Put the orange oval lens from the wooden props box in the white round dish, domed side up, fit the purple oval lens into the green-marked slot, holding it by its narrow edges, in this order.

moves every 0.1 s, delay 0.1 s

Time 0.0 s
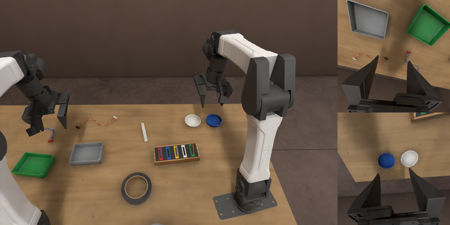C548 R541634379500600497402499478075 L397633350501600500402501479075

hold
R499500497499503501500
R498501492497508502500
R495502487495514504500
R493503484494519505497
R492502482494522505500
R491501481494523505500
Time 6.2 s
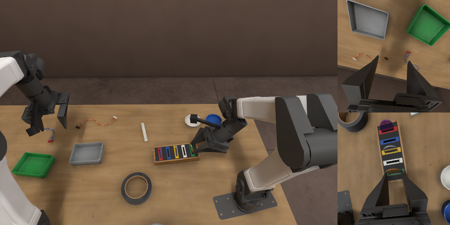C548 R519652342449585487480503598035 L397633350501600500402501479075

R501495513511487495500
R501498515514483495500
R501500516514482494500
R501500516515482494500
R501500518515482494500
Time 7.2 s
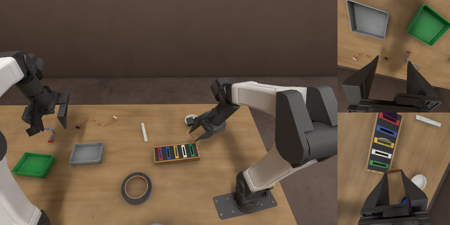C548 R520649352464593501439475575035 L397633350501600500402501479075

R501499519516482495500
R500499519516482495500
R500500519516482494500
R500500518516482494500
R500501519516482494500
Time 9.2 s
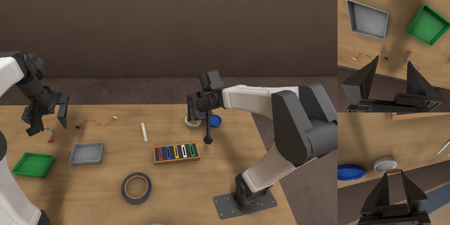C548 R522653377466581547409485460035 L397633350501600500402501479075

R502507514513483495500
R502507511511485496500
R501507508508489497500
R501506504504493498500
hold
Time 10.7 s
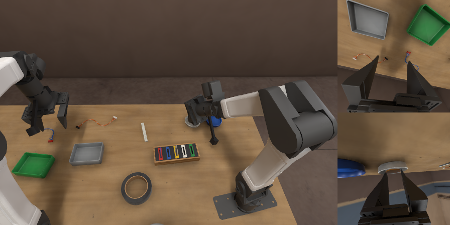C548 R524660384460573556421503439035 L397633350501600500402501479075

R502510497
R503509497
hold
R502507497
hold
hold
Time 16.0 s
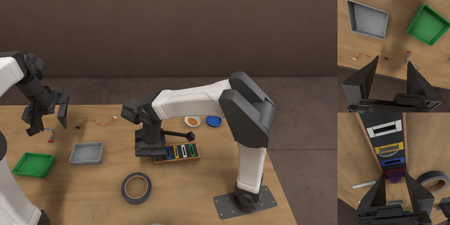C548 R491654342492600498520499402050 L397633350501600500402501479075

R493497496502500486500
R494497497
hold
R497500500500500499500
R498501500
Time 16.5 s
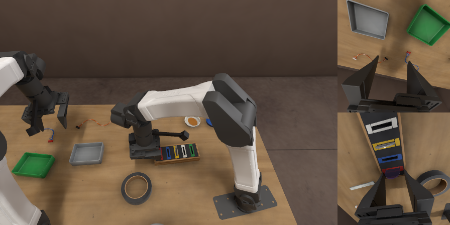C548 R490653340505600499520498402050 L397633350501600500402501479075

R499501500500500499497
R503500502
R507499504500501500497
R507499503
R507499502500500500497
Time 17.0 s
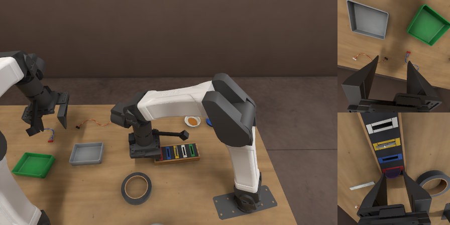C548 R490654341505600499520498402044 L397633350501600500402501479075

hold
R503497502501500500497
hold
R501497502501501501497
R501497502
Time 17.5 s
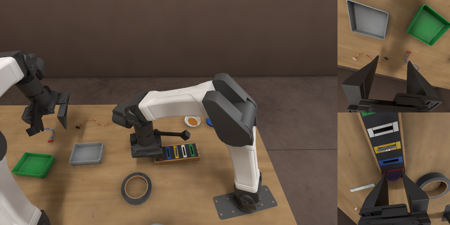C548 R491654341506600498520497402036 L397633350501600500402501479075

R501497502500501501497
hold
hold
R501497502501500501500
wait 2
R500489502
R499482501501500502500
R498472501
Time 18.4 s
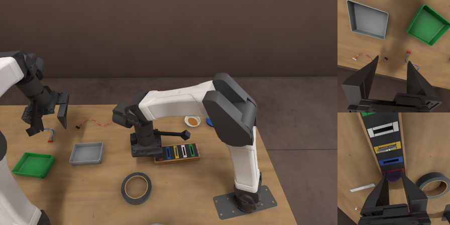C548 R492654341506600498520497402035 L397633350501600500402501479075

R500466501
R508458502
R519457501501500501500
R537468504501500499500
R553484507
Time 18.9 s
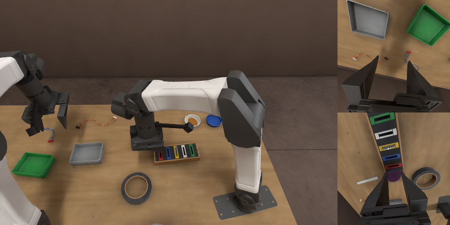C548 R494641341505600498520497402035 L397633350501600500402501479075

R561498509500500498500
R561508508500500497500
R546517506500500498500
R531523503
R520523502
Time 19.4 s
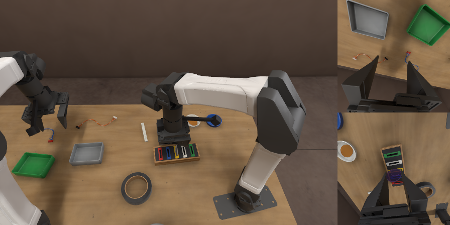C548 R516640344508600498520497402035 L397633350501600500402501479075

R513518502
R508510502
hold
hold
hold
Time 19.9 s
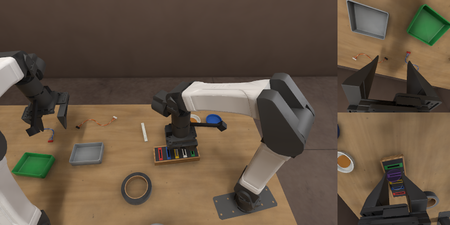C548 R520648344508600498520496402035 L397633350501600500402501479075

R503501502
R504503502
R504504502
R504504502
hold
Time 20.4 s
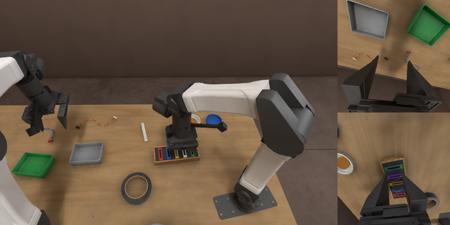C548 R521649344508600497520496402035 L397633350501600500402501479075

R503501502
hold
hold
R502503501500500500500
R501507500500500499500
R501509500
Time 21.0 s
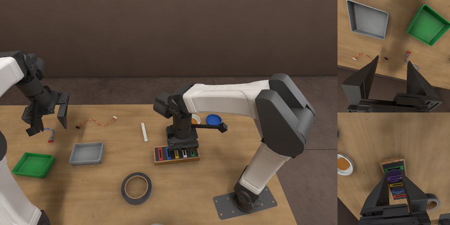C548 R522650344508600497520496402035 L397633350501600500402501479075

R501511500
R503511500
R503512500
R503512500499500498500
R504512500
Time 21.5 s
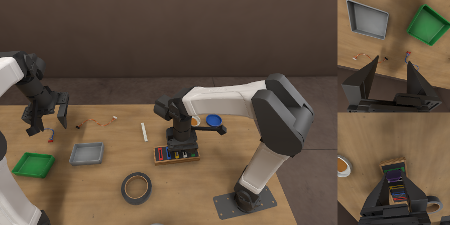C548 R521653345507600498520497402035 L397633350501600500402501479075

hold
hold
hold
R504505499499500499515
hold
hold
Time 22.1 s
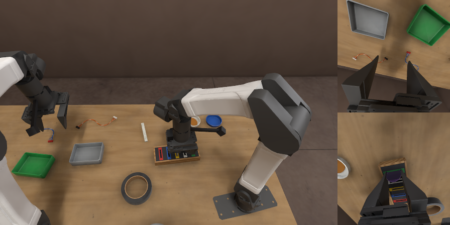C548 R521655345508600497520496402037 L397633350501600500402501479075

R504505499
R504502499499500499503
R502491500500500500500
R500480501501500501505
R498471501
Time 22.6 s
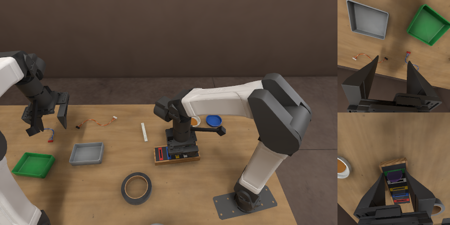C548 R522654345508600498520496402053 L397633350501600500402501479075

R496465502502500502508
R496461501
R496461499
R496471499
hold
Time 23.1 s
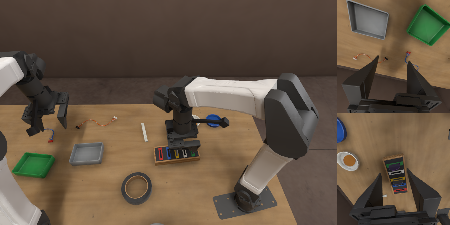C548 R521642345508600498520497402066 L397633350501600500402501479075

hold
hold
R498495500
hold
hold
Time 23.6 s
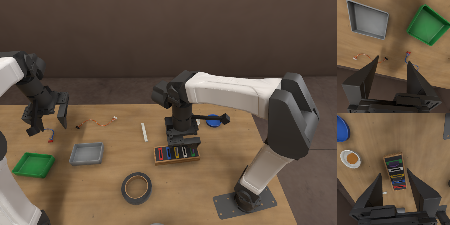C548 R521639344508600498520496402066 L397633350501600500402501479075

hold
hold
hold
hold
hold
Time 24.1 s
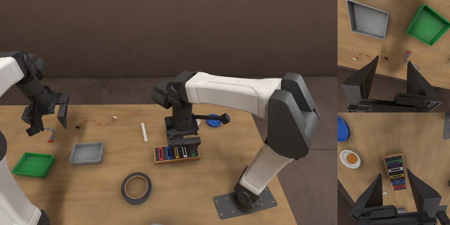C548 R521639344508600498520496402066 L397633350501600500402501479075

done
